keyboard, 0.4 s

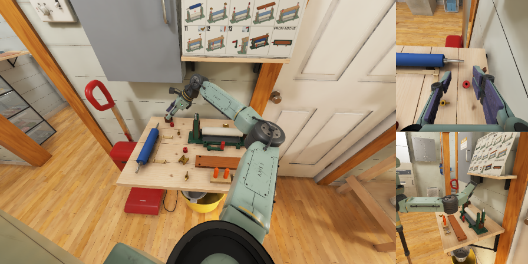R -156 434 606, -67 74 8, 6 -4 100, 45. Base. Head 21 43. Camera 540, 0 69 73, 100 0 0

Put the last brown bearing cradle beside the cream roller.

> a3 f18 w51 k2 e2
